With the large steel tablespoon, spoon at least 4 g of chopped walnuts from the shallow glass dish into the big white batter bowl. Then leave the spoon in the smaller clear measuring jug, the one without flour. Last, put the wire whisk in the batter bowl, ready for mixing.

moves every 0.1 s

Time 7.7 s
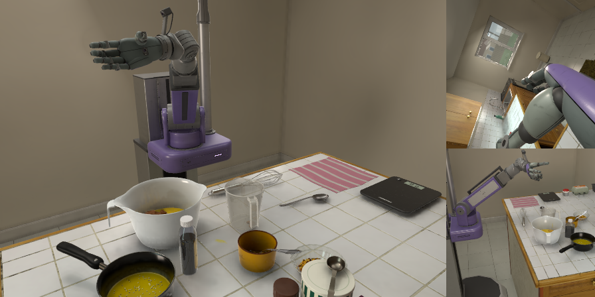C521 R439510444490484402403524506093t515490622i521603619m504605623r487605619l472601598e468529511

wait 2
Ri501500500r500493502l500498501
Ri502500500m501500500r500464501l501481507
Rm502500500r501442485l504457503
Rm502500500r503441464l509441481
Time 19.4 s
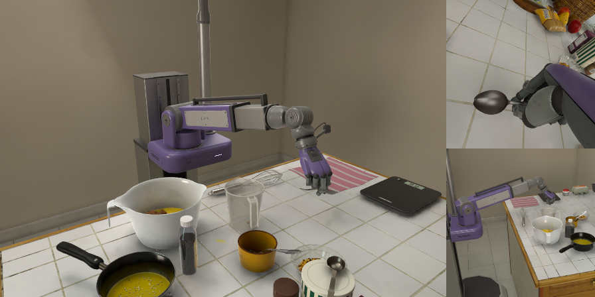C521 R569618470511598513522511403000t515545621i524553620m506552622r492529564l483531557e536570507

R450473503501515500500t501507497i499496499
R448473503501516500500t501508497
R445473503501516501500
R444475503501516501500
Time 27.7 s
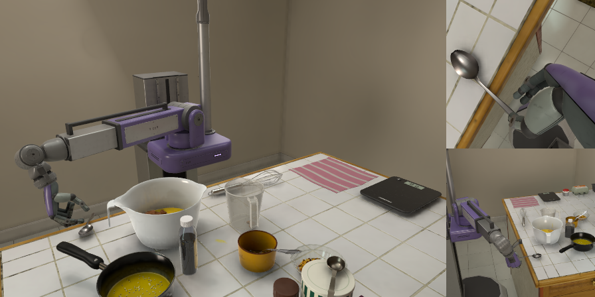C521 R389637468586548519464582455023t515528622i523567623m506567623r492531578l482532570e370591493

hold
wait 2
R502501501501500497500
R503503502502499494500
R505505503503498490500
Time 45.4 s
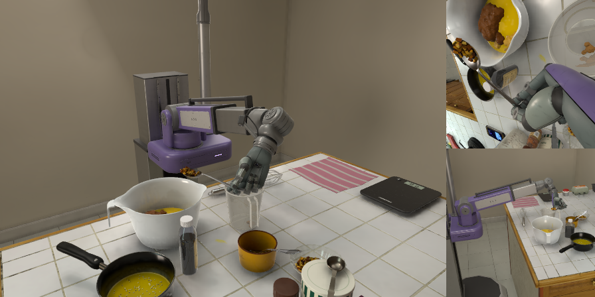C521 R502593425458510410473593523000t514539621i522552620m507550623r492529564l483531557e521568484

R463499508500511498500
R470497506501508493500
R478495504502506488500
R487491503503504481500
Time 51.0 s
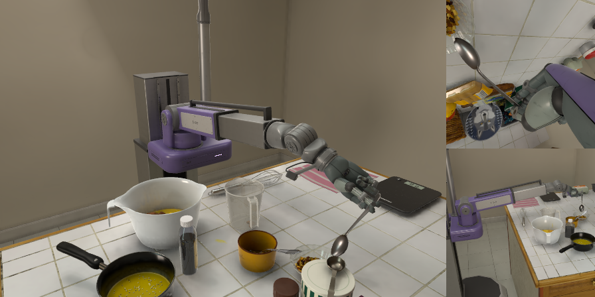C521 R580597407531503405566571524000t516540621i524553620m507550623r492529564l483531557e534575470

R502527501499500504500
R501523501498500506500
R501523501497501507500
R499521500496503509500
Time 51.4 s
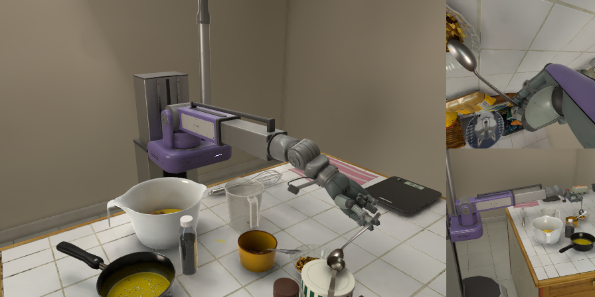C521 R581608407530502405561577521000t515540621i524552620m507551623r492529564l483531557e537584471

R496520499495505511500
R492516498494504512500
R488513498495502513500
R487512498497500513500
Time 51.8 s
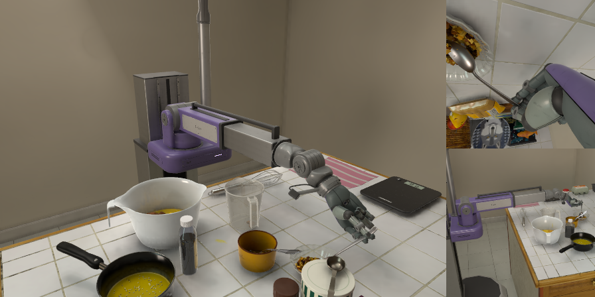C521 R578615406526499403547587512000t515540621i524552620m507551623r492529564l483531557e540590473

R489511499498500512500t502522489m497485491
R493511499497500512500
R496511500497501512500
R498511500497501512500
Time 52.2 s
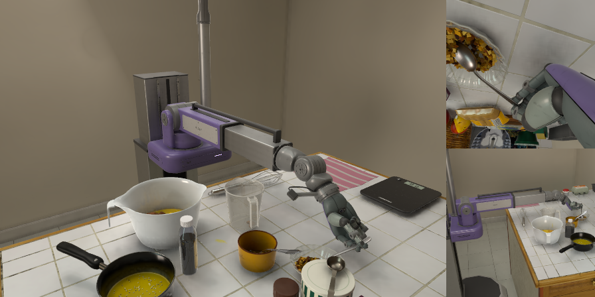C521 R575620405526499403531595508000t515540621i524552620m507551623r492529564l483531557e542593473

R499511501497500513500
R499509501497500514500
R498506500497500514500
R498503500497500514500
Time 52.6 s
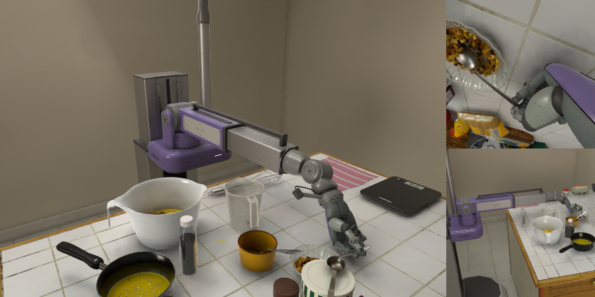C521 R575625405526500403511599503000t515540621i524552620m507551623r492529564l483531557e547596474

R499501501497500514500
R500499502497501514500
R501497502496501515500
R503496503496500516500i496489496m498487493
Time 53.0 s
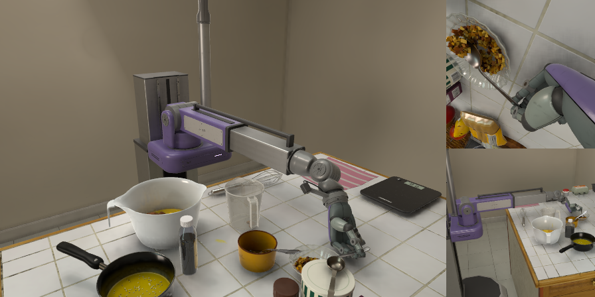C521 R575625406526501403490599498000t516540621i524553620m507550622r492529564l483531557e553597475

R504495504496500516500
R503493504496500515500
R503491503497500513500i498487495m499489494
R503491502498501510500
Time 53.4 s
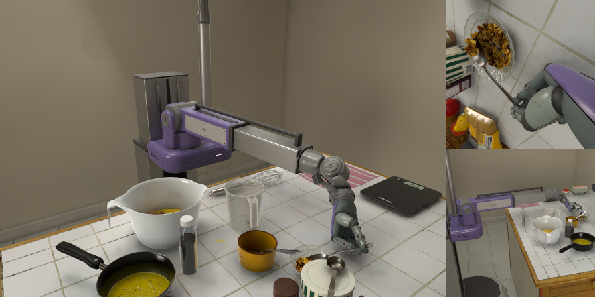C521 R577623407526501403468595493000t516540621i522554621m505549622r492529564l483531557e559596477

R501492501498501507500
R500494500499500504500
hold
hold
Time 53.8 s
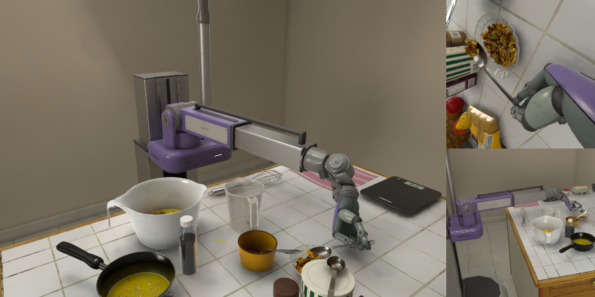C521 R578621407526502403462592491000t516540621i522554621m504548622r492529564l483531557e562595477

R499499501t500522489m501490494
hold
hold
hold
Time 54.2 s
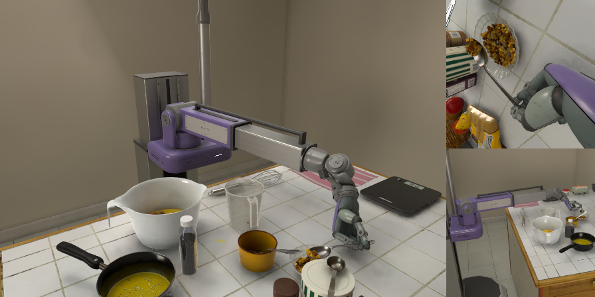C521 R578621407526502403462592491000t516540621i522554621m506549622r492529564l483531557e562595478

R497498500
hold
Rt499522489m499491495
hold
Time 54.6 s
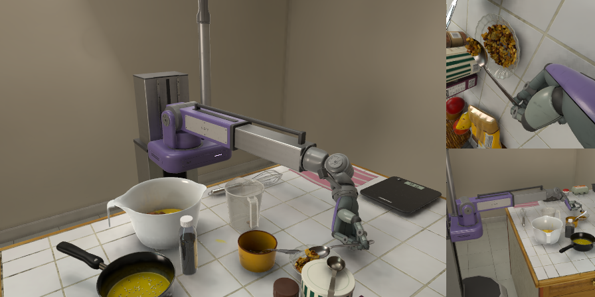C521 R578621407526502403462592491000t516540621i522554621m506549622r492529564l483531557e561595477

hold
hold
hold
hold
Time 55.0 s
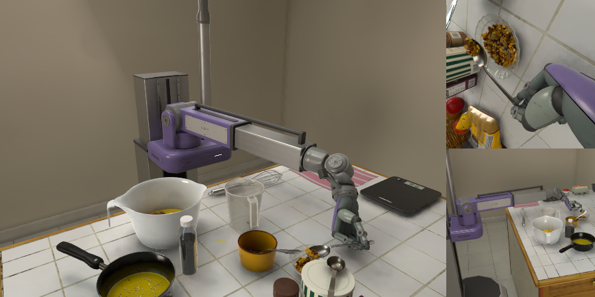C521 R578621407526502403462592491000t515540621i522554621m505549622r492529564l483531557e562595477

R498498500499500502500t498522490
R498498500499500504500
R499498500500501507500
R498496500500501509500
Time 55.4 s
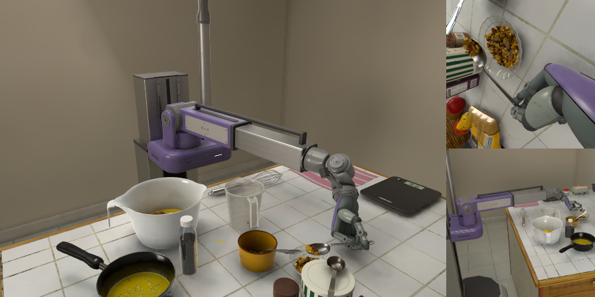C521 R577621407525502403457590491000t515540622i522554621m505549622r492529564l483531557e563595477

R497491500499502509500
R496486500500502508500
R494479501501502505500
R492474501502503502500
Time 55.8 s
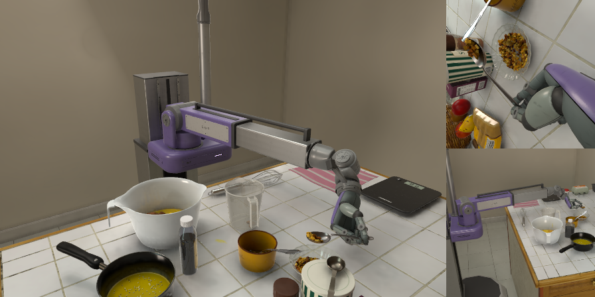C521 R576616407522505403447584492000t515540622i522554621m505549622r492529564l483531557e565591477

R489469502501504501500
R487467503501506501500t498522489
R482467504501507500500
R477469505500509500500
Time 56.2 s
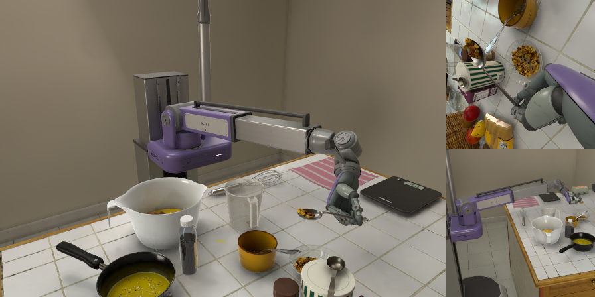C521 R571603408515508401446584498000t515540622i522554621m505549622r492529564l483531557e564579477

R470472506500511500500
R466477507500513500500
R460482507499515500500
R454488508499517500500
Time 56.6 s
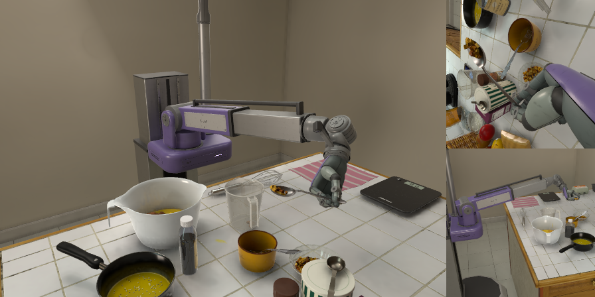C521 R556593411497508400446584508000t515540622i522554621m505549622r492529564l483531557e559571477

R451493508500518500500
R450496508500518500500t497522489m500491495
R449498509500518500500
R448499509500518500500
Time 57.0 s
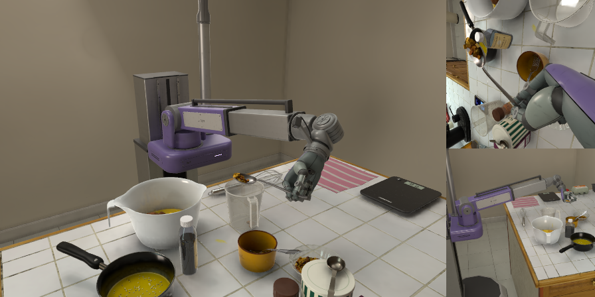C521 R535591414473508404450584521000t515540622i522554621m507550622r492529564l483531557e550570475

R447499509500518500500
R447500509500518500500
R449500509500517501500
R451500508500516501500
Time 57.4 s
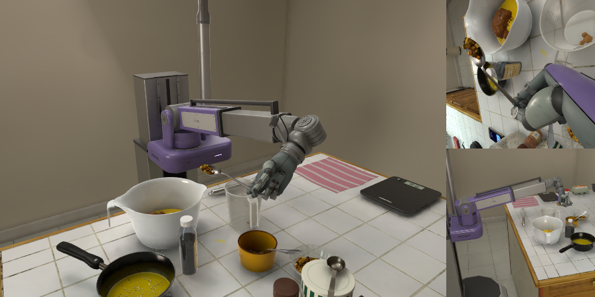C521 R513591418450508414456584533000t515540622i522553621m508550622r492529564l483531557e539570471

R454501508500514500500
R458502508500513500500
R461501508500512499500
R463500507500511498500
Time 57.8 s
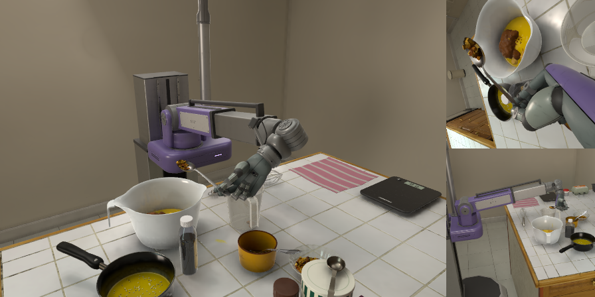C521 R494592421435508425464584540000t515540622i522553621m508550622r492529564l483531557e527571468

R471498506500509492500
R479495504500507486500
R488491502499504479500
R493489501498502475500
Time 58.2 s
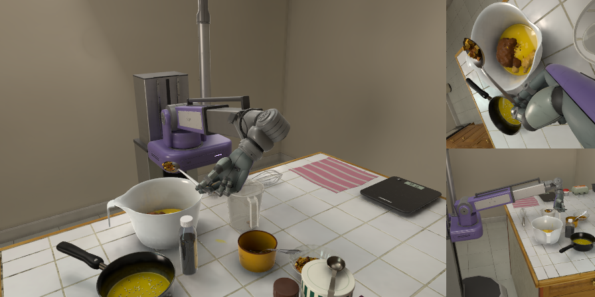C521 R485591423430520432484589543000t515540622i522553621m508550622r492529564l483531557e516563466

R493488501498501473500
R492489501498500472500
R489489501498500472500
R487490501498500472500
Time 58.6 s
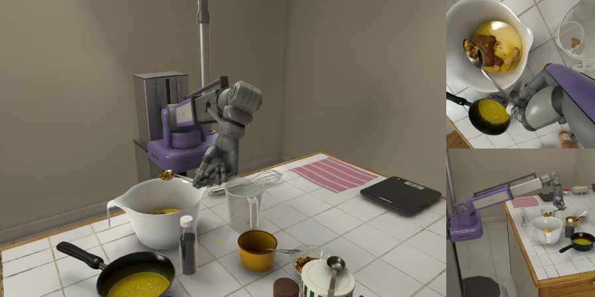C521 R483588423442544431521589540000t515540622i522553621m508550622r492529564l483531557e500549467

R485491500498501471500
R483493500498501471500
R480495501498501471500m497489494
R479496501498501472500
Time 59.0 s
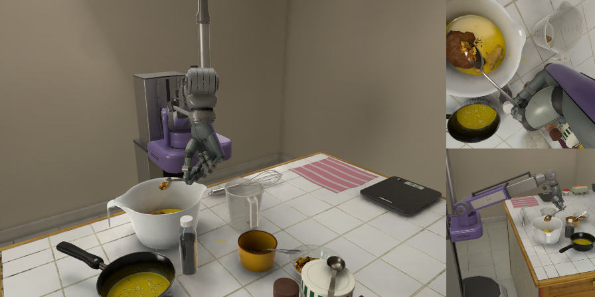C521 R477586423464563431556574538000t514540622i522553621m508550622r492529564l483531557e478542468

R477497501498501472500
R476498501498501472500
R475497501499501471500
R475496501499501472500
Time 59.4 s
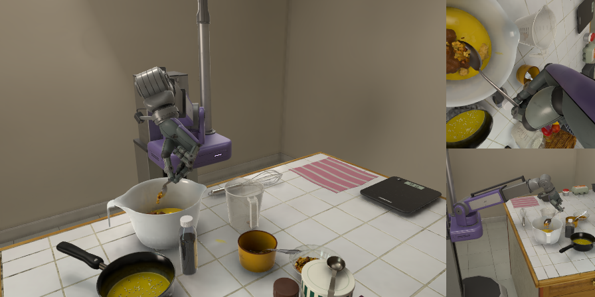C521 R468585423491571430582545535000t514540622i522553621m507550623r492529564l483531557e453544470

R475496501499501473500
R478497501499501476500
R483498501499501482500t499522489i499490496
R490500501499500489500
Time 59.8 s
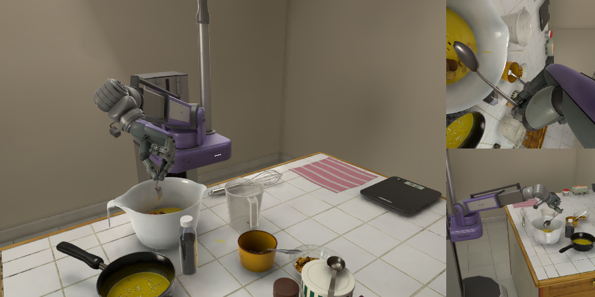C521 R460584424514569429593515533000t514540622i522553620m507550623r492529564l483531557e433550471

R496500501499500495500
R498500501500500498500
R500499501i498491497
hold
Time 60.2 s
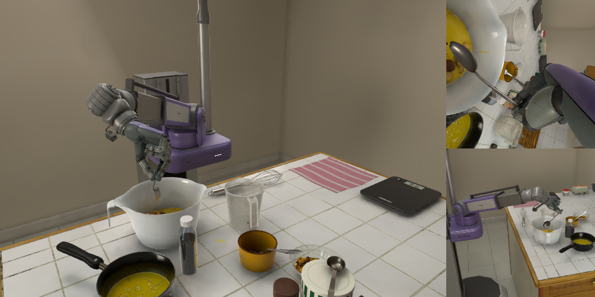C521 R459584424517568429594511533000t514540621i523553621m507551623r492529564l483531557e430551471

hold
hold
hold
R501500501
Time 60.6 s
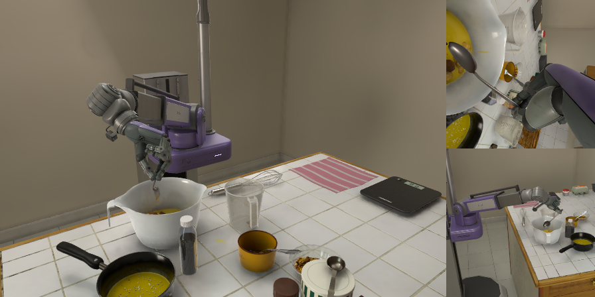C521 R459584424517568429594511533000t514540622i523552620m507551623r492529564l483531557e430551471

R502501501
Rm498487493
hold
hold
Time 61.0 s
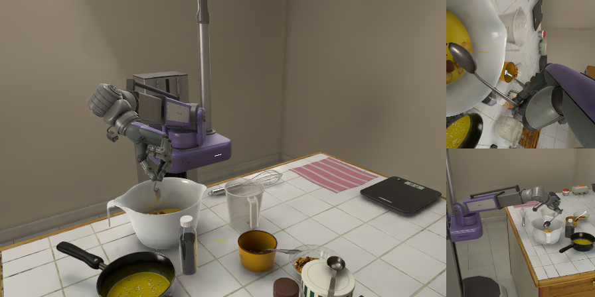C521 R460584424517568429594511533000t513540621i523552620m505551623r492529564l483531557e430552471

R512490499498499502500t501522489m500489494
R526480498496499503500
R542474497493498504500
R553473495491498506500
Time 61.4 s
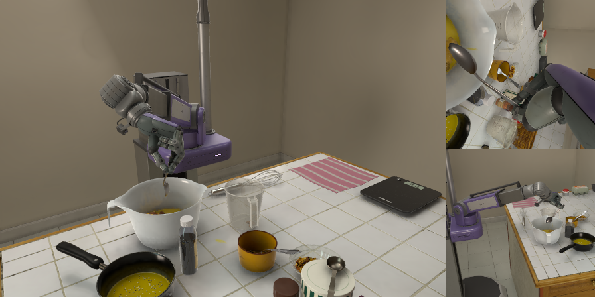C521 R469578423516565425593516534000t513540621i523552620m504551623r492529564l483531557e440546472

R560476494491497507500
R562480495492496506500
R561485495492495506500
R561489494493494506500
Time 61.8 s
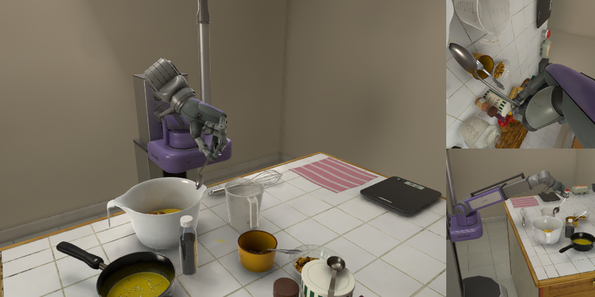C521 R495569420514557419589530536000t513540621i523552620m504551623r492529564l483531557e463539472

R562493494493494506500
R561497494493494506500
R561501494493493506500
R560505494492493506500
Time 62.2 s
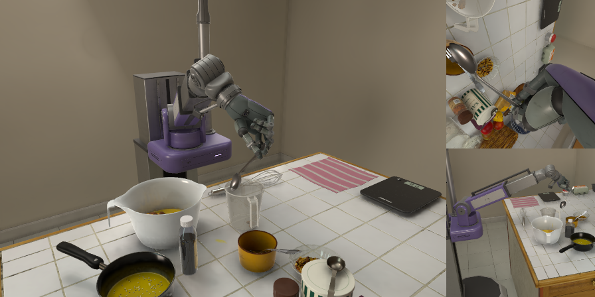C521 R521567417516550415582542540000t513540621i523552620m504551623r492529564l483531557e487538469

R560510494490493506500
R560514494489493505500
R560519494487493505500
R559523495484493504500
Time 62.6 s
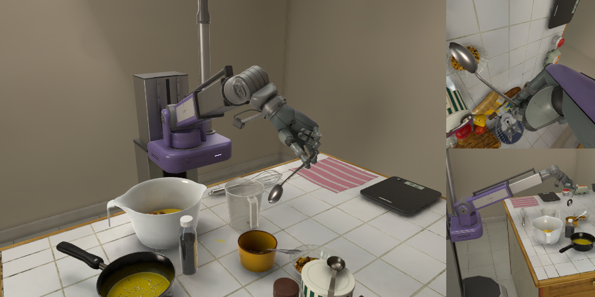C521 R548573414521538410574555540000t513540621i523552620m504551623r492529564l483531557e509544469

R556527495482494503500
R552530495481494502500
R546534496482495501500
R539538497483496501500
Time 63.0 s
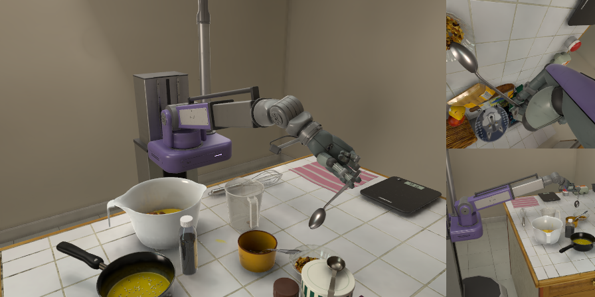C521 R571585412527514405569566530000t513540621i523552620m504551623r492529564l483531557e527561472

R524539498488497501500
R511539499494498501500
R502533500498499502500
R501527501499500504500
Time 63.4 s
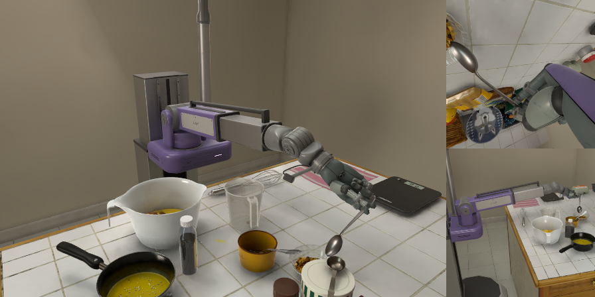C521 R578600411530504405567571524000t513540621i523552620m504551623r492529564l483531557e533578474

R501523502499501505500
R502522501498502506500
R499520500496503509500
R496520499494504512500
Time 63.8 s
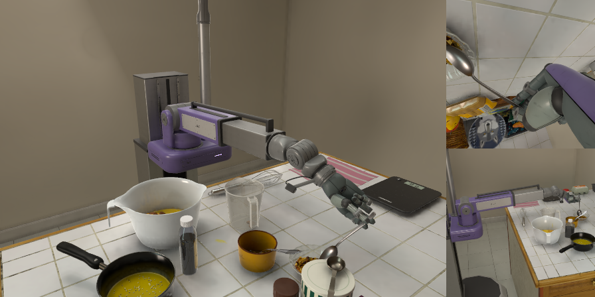C521 R579610411527503404560578519000t513540621i522551620m504551623r492529564l483531557e537585475

R492516499494503513500
R489513498496502513500
R487512498497501512500
R489512498497500512500
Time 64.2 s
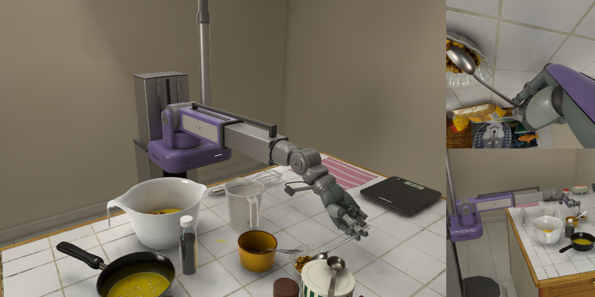C521 R575616410524500403545589512000t513540621i522552620m504551623r492529564l483531557e539590476

R492512500497500512500
R496511500497500513500
R498511500497501513500
R499511500497501513500
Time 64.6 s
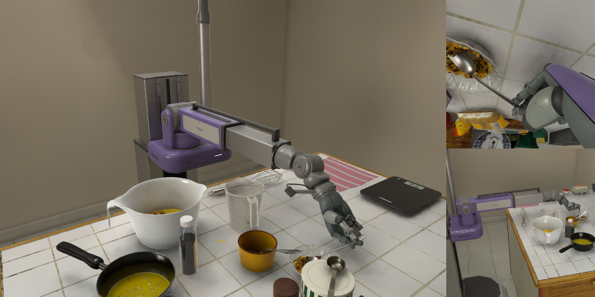C521 R574622410524500403528596507000t513540621i522552620m504551623r492529564l483531557e542594477

R499510501497500514500
R499507501497500515500
R499503501497500514500
R498500500497501513500
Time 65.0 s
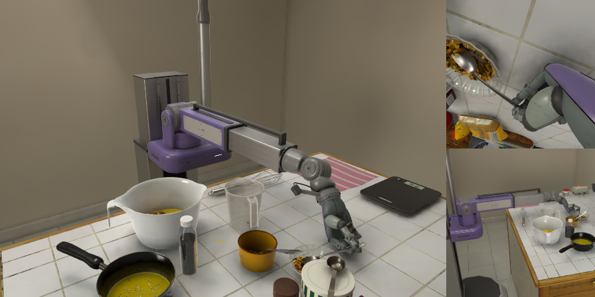C521 R574625410524501403507600502000t513540621i522552620m504551623r492529564l483531557e547596478

R500498500497501514500
R502497500496500515500t502522489m501488493
R504496500496500516500
R504495499496500516500
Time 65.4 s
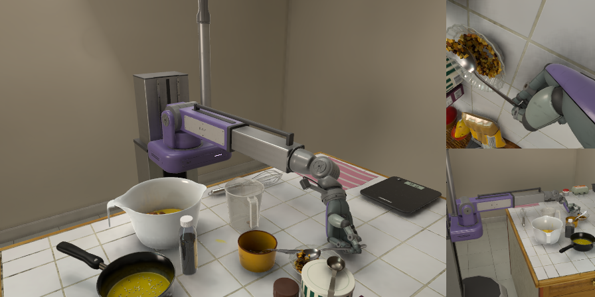C521 R574625409524501403486599497000t514540622i523552620m507551623r492529564l483531557e554597479

R505493500496500515500m498487493
R504491501497500514500
R502491501498501510500
R501492500498501507500
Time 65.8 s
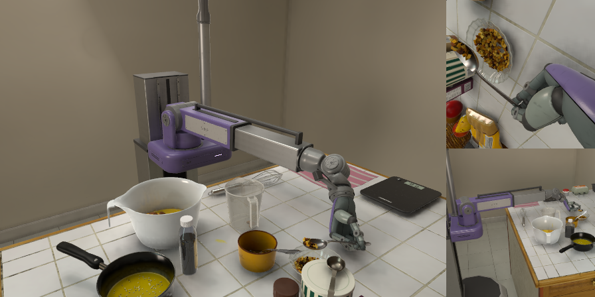C521 R576622409524501403467594493000t514540622i523552620m506550623r492529564l483531557e560596479

R501494500
hold
hold
hold
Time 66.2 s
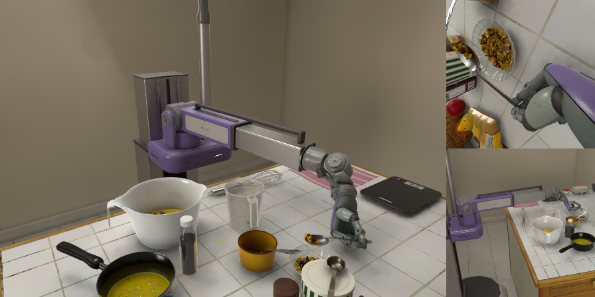C521 R577621409523501403464593492000t514540622i523552620m506550623r492529564l483531557e561596479

hold
hold
R497498500
hold
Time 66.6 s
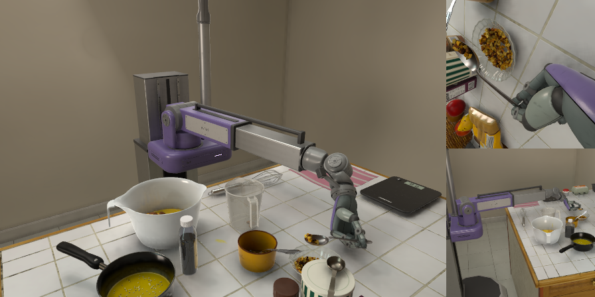C521 R577621409523501403464593492000t514540622i523552620m506550623r492529564l483531557e561596479

hold
hold
hold
hold
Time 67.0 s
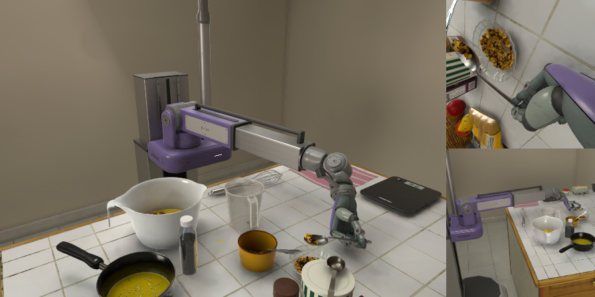C521 R577621409523501403464593492000t514540622i523552620m506550623r492529564l483531557e561595479

R498495501
R497490502501500501500
R495482503503500501500
R493475503504500501500
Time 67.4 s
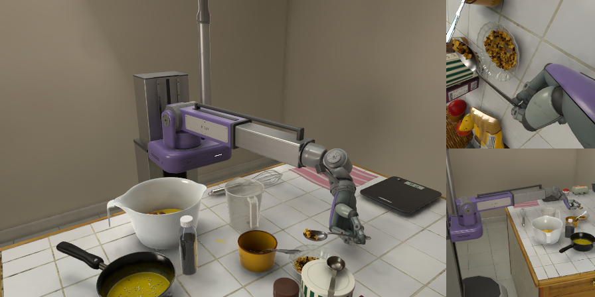C521 R576617410523503403463593494000t514540622i523552620m506550623r492529564l483531557e561591480

R491470503504501501500
R489467503504503501500
R485466504503505501500t502523489
R479468504502507500500
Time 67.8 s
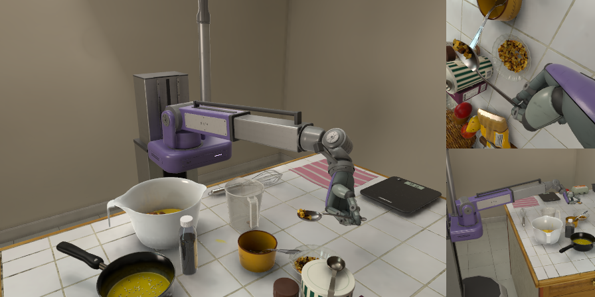C521 R571605411520509402461592500000t514540622i523552620m506550623r492529564l483531557e559578479

R472471505501510500500
R466475505500513500500
R461482506499515500500
R456487507499517500500
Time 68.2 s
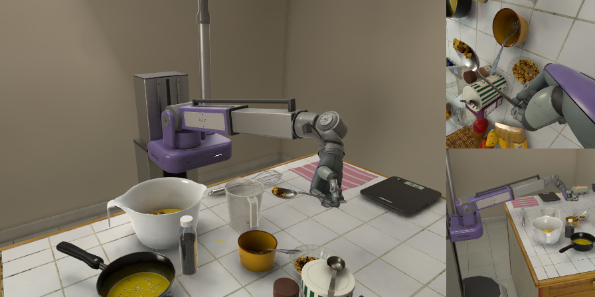C521 R558595413503509400462592508000t514540622i523552620m506550623r492529564l483531557e554569480

R451493507500518500500
R448496507500519500500
R447498507500519500500
R447498507500519500500
